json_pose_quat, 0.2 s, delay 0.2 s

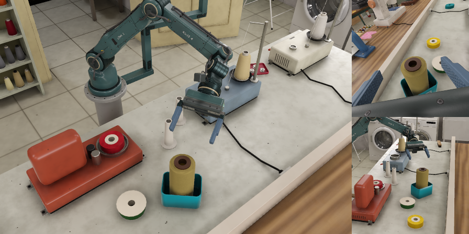R 567 1 230, 46 -80 -39, -87 -50 0, 110. Camera 1049 -424 896, -58 44 -69, 60 80 1
{"arm": {"position": [0.567, 0.001, 0.230], "rotation": [0.276, 0.722, -0.419, 0.476], "gripper": 0.110}}

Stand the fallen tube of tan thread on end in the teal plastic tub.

{"done": true}
